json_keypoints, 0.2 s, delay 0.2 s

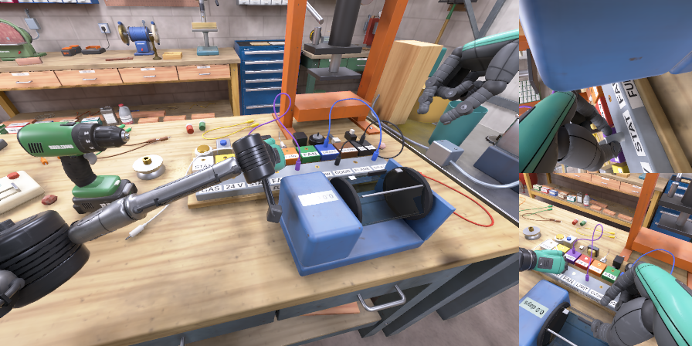R 433 -304 283, -14 46 -88, 96 29 0, 11, tips 15 28 124, 15 65 126, 6 44 74, -10 41 66, -22 39 60. L 570 -29 70, 62 41 -67, -49 87 8, 3, tips 19 -34 125, 16 -59 126, 7 -45 63, -10 -43 56, -22 -42 51. Base. Head -4 33. Camera 143 -6 408, 77 -5 -64, -6 -100 1
{"right": {"points": [449.2, -359.0, 387.9, 417.7, -308.0, 282.8, 447.4, -299.1, 282.8], "thumb": [15.0, 28.3, 124.3], "index": [14.9, 64.9, 125.6], "middle": [6.3, 43.7, 74.5], "ring": [-10.3, 40.7, 65.7], "little": [-21.6, 38.8, 59.7]}, "left": {"points": [495.9, -79.1, 150.0, 564.5, -19.6, 70.8, 575.9, -39.4, 69.0], "thumb": [18.5, -34.2, 124.8], "index": [15.8, -59.4, 125.7], "middle": [7.0, -44.7, 62.9], "ring": [-9.9, -43.2, 55.9], "little": [-22.0, -42.2, 50.6]}, "base": [0.0, 0.0, 0.000], "head": [-0.065, 0.568]}

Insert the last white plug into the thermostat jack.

{"right": {"points": [449.3, -358.7, 387.8, 417.6, -307.7, 282.7, 447.7, -298.7, 282.7], "thumb": [14.9, 28.0, 124.3], "index": [14.5, 65.4, 125.2], "middle": [6.2, 43.6, 74.9], "ring": [-10.4, 40.7, 65.1], "little": [-20.9, 38.9, 59.2]}, "left": {"points": [469.2, -74.6, 196.7, 543.4, -17.8, 119.9, 559.3, -44.2, 121.9], "thumb": [16.5, -28.1, 124.6], "index": [14.8, -64.8, 125.2], "middle": [7.0, -43.0, 67.9], "ring": [-9.8, -40.3, 61.8], "little": [-21.6, -40.4, 54.9]}, "base": [0.0, -0.1, 0.000]}
